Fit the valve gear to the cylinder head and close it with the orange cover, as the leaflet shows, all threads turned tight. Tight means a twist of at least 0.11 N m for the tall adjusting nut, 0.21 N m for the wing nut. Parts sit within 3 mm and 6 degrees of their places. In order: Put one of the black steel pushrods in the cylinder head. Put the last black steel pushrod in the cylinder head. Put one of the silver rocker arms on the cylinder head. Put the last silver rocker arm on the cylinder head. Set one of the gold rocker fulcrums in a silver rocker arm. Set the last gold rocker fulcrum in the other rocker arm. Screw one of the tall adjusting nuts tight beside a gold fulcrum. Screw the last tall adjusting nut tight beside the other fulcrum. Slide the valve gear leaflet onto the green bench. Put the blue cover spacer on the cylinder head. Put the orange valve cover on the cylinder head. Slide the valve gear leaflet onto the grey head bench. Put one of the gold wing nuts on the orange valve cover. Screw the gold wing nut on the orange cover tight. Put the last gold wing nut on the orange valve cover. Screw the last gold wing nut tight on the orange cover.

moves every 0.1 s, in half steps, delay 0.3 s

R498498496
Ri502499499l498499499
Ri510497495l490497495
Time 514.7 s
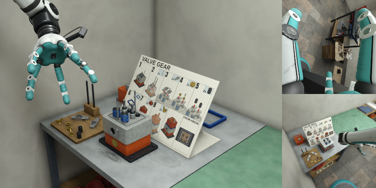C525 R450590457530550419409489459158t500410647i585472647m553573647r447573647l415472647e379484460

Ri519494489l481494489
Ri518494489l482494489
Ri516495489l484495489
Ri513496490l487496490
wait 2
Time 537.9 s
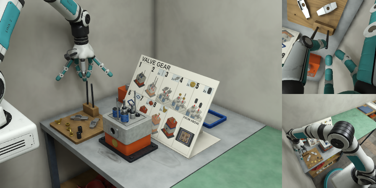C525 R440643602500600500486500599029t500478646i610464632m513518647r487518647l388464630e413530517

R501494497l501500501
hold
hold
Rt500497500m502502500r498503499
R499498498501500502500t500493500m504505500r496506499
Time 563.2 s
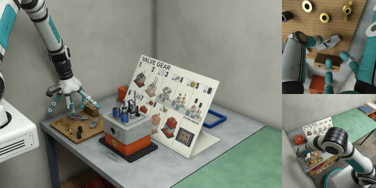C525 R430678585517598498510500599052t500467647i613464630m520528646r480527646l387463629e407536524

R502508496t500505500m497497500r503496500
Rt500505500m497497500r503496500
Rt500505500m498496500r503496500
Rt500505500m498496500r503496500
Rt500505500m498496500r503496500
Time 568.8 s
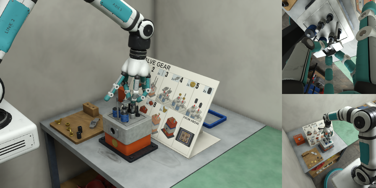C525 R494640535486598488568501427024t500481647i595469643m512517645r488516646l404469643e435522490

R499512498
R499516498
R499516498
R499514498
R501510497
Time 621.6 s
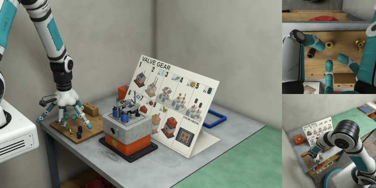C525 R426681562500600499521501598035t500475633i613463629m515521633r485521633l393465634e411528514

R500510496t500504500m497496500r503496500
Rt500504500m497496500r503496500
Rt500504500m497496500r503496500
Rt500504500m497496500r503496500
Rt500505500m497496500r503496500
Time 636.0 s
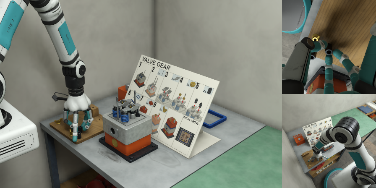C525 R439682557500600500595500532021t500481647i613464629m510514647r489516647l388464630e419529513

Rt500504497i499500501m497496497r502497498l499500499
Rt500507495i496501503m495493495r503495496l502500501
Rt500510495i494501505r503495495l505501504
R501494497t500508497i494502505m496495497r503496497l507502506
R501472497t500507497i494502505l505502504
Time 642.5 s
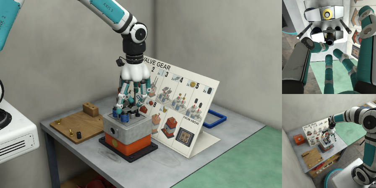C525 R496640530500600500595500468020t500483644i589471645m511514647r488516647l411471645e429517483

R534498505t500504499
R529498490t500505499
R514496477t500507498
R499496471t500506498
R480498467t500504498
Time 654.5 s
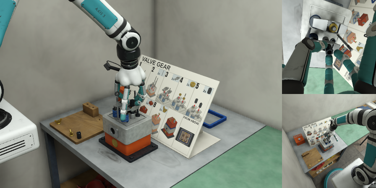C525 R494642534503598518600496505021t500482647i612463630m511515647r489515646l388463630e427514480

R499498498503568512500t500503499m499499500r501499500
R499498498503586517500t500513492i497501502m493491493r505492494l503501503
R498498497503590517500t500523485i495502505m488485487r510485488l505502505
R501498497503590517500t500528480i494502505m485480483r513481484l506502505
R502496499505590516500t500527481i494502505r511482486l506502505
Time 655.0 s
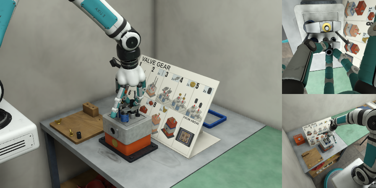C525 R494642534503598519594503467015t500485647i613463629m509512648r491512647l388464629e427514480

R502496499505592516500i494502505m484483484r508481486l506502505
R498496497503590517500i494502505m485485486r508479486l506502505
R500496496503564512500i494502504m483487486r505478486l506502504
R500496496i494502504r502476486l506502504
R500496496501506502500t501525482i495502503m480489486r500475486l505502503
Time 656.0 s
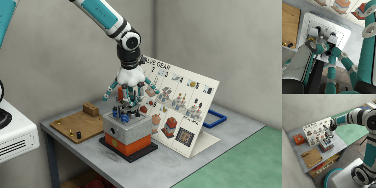C525 R494642535503598518515518403011t500487646i597469642m511506645r499515645l404469642e427515480

R500494496499464494500i503499498m501501500
R500494496500474496500t500500499r499501500
R498494497501482497500t500499499m501501500r498502500
R498490497501490497500t500495499i503499498m503505500r495504500l497499498
R499484498499496498500t500490499i508497494m503510500r490506501l491497494
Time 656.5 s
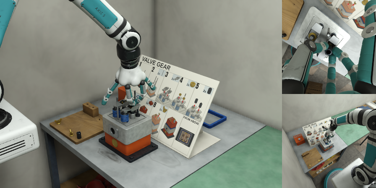C525 R494642534504598519540516410014t500485647i598468641m512507645r499516645l402468641e426514480

R497462499501492495500t500487500i509497493m504513501r487507502l489496492
R495438499502482487500t500488501i509497493m505514501r487508502l490497492
R481446500506468471500i507498494m504510501r492505501
R468476501512458451500i505498495l496499496
R455496503510452443500r498501500
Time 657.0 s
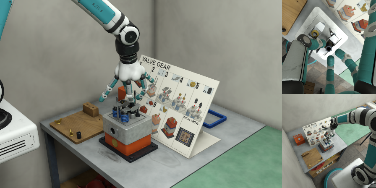C525 R493635534506598520552514416034t500474646i606465635m516517646r488522646l393465635e423513478

R448500506504448444500i503499497m500501500
R439498511493440457500i502500498l498499498
R428496513480434470500
R421496517475430478500i503499498
R417496517474428480500i502499498l496499496
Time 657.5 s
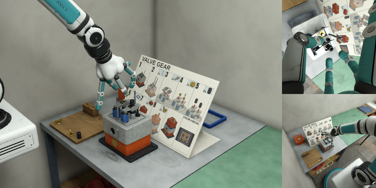C525 R485630536535588533581490442047t500468647i609464633m519525647r482526647l391465633e405506467

R418500515474428483500i504499496
R420502515473428486500i503499497
R421512517474426488500
R424524518477426488500
R435540516470430497500
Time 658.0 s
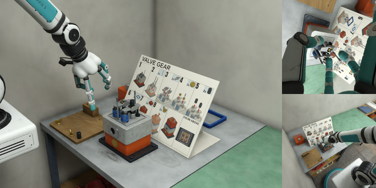C525 R461630541530588536591462517047t500468647i611464631m519525647r482526647l392465633e396505461

R449556512459438509500
R465574512455448515500
R477590509458458516500
R485600507466466513500
R492610502480474510500
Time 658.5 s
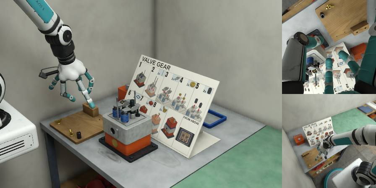C525 R443641545512597521558476578047t500468647i612464629m519525647r482526647l392465633e399506468

R496594498491484505500
R500546496497494502500
hold
hold
hold
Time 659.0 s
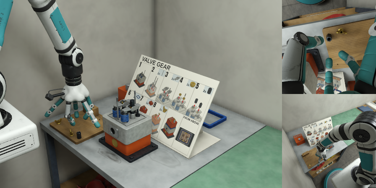C525 R439668546500600500537500593047t500468647i612464629m519525647r482526647l392465633e414517498

hold
hold
R502498499
hold
hold
hold
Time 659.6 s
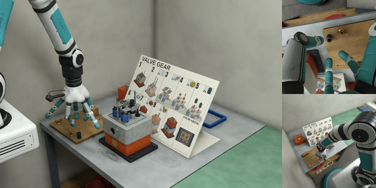C525 R439667546500600500537500593047t500468647i612464629m519525647r482526647l392465633e415518499

R499520498t500503500m498498500r502497500l495498496
R499544498t500505500m497496500r503496500
R499550498t500505500
R499544498t500505500m497496500r503496500
R498534497t500505500m497496500r503496500
R498524497t500505500m497496500r503496500
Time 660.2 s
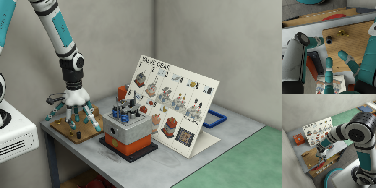C525 R439672546500600500537500593043t500471647i612464629m518524647r483524647l389464631e417521502

R501514497t500505500m497496500r503496500
R501508497t500505500m497496500r503495500
Rt500505500m497496500r503495500
R499500498t500505500m497496500r503495500
Rt500505500m497496500r503495500
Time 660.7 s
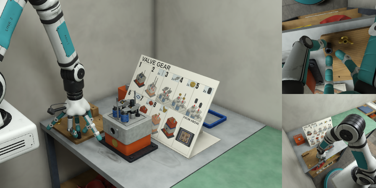C525 R439681546500600500537500593030t500477647i612464629m514519647r487519647l387464629e420526509

Rt500505500m497496500r503495500
Rt500505500m497495500r504495500
Rt500501499m499499499r501498499
Rt500505497i499500501m497497497r503497497l501500501
Rt500508495i495502505m496494496r504495496l506502505
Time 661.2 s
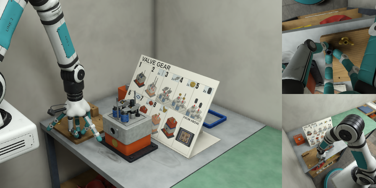C525 R439682546500600500537500593015t500485647i612464629m510513647r491512647l387464629e420526509

Rt500510494i494502505m495493495r505493495
Ri494502505l506502505
Rt500509495i494502505l506502505
R500498496i494502505l506502505
Ri494502505l506502504
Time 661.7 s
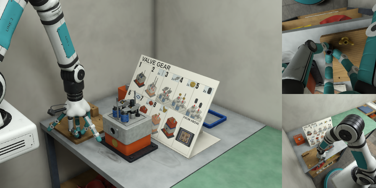C525 R439682546500600500537500593013t500486647i609465632m509512647r492511647l391465633e420526509

Ri494502504l506502504
Ri497501502l506502504
Rl507502504
R499484498i497501502m496493496l507502504
R499462498
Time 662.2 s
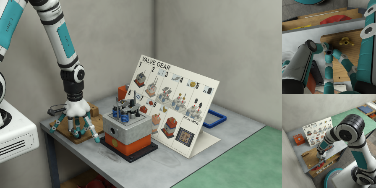C525 R439682546500600500537500593012t500486646i602467639m509512646r492511647l399467638e420526509

R500430496502498499500l505502503
R501396495503494498500
R504376495510490494500
R507376496519486489500
R513382494526482482500
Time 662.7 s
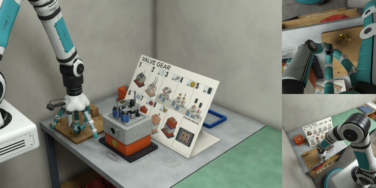C525 R439674546500600500537499593012t500486646i597469642m509512646r492511646l408470644e417521503

R524394493533476473500
R534406491536470467500
R553426491525462464500
R572446492511454461500
R590468495498448457500
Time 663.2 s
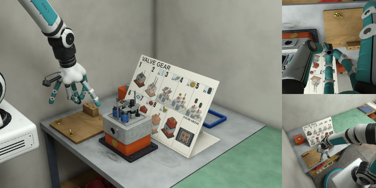C525 R443642546513597522520476595012t500486646i596469642m509512646r492511646l410471645e401506471

R604486494486444457500
R601498493475446466500
R587502494469454479500
R576504494466458490500
R561502496462462507500
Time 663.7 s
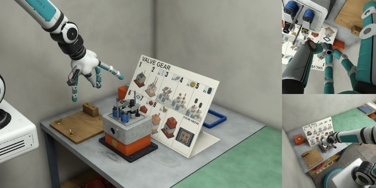C525 R464628545532586540466471589012t500486646i596469642m509512646r492511646l410471645e397505462

R546500498454468525500
R533508501452472533500
R524532502462474530500
R516542500474480523500
R505524497488490512500
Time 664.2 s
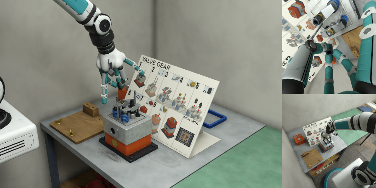C525 R482629544519596519432499573012t500486646i596469642m509512646r492511646l410471645e411509475

Rm497492496r503493496
R497498495
hold
R501502497
R501508497
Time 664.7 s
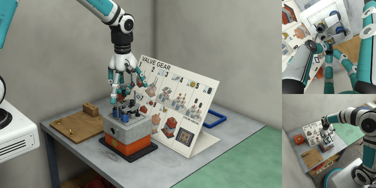C525 R486636544500600500422500562012t500486646i596469642m509512646r492511646l410471645e424515486

R500512496
R498512497
R499510498
R499508498
R501506497
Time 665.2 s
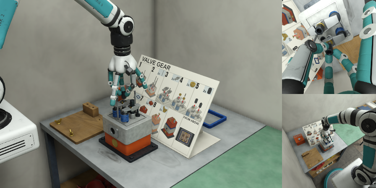C525 R486638543500600500422500562012t500486646i596469642m509512646r492510646l410471645e425516487

R501504497
R500502496500508500500
R500500496500530500500
R500502496500556500500
R500502496500582500500
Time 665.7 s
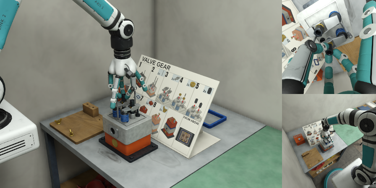C525 R486640544500600500422500562012t500486646i596469642m509512646r492510646l410471645e426517488

R500500496500586500500
R498500497500552500500
hold
Rm496493496r504495497
hold
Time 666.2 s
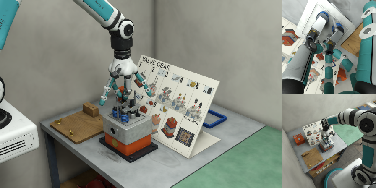C525 R486641544501600500466500594012t500486646i596469642m510512646r492511646l410471645e426517488

Rt500506497m497495497r503496498
R497498499t500501499m499499499r500499499
R497496502t500499500m501500500r499500500
R498496504m501501500
R492496507t500500499r500501500
R479498515m501502500r499502500
R470500523t500499498m502504500r498504500
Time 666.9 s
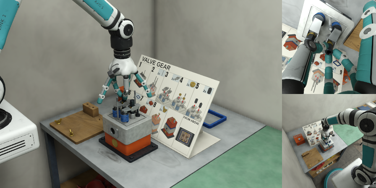C525 R485640544501600500473500596014t500484647i596469642m509512646r491511646l410471645e426517488

R474500530m502503500
R491498531t500505496
R512496523t500505497
R526498508t500504498
R533500492501500502500
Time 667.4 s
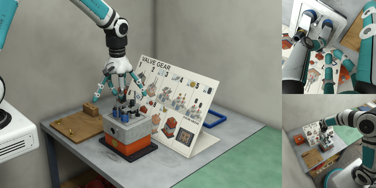C525 R480640548500600500473501596023t500477648i596469642m511515646r490513646l410471645e424517490

R531500481
R523500472t500495503
R508500470t500494504
R487500475t500492505
R472500484t500493504
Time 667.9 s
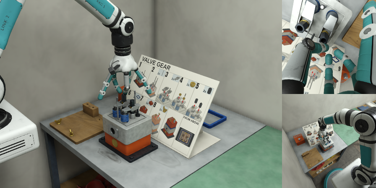C525 R486640551500600500473500596018t500487642i596469642m512516646r489515646l410471645e427519491

R461500498t500495502
R463500513t500501500
R474500523t500505498
R492498526t500507497
R511498522t500508497
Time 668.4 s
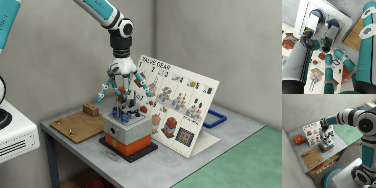C525 R484640546500600500473500596027t500474649i596469642m512516646r489515646l410471645e425517489

R525498511t500506497
R535498496t500503499
R534498482t500499500
R523500472t500496502
R506502468t500494503
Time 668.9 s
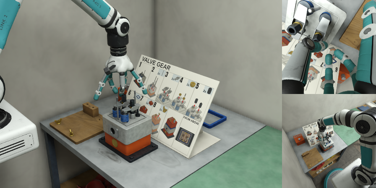C525 R482641552500600500474500596021t500482646i596469642m512516646r489515646l410471645e426518492

R487500475t500494503
R473498486t500495502
R462498499t500497501
R463498513
R475500524t500505498
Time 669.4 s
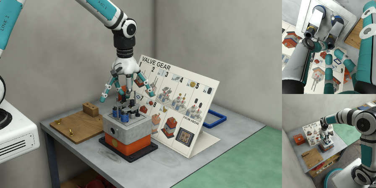C525 R487641547500600500473500596022t500482646i596469642m512516646r489515646l410471645e427518490

R493500527t500507497
R511498522t500508497
R525498511t500506498
R535498496
R534498482
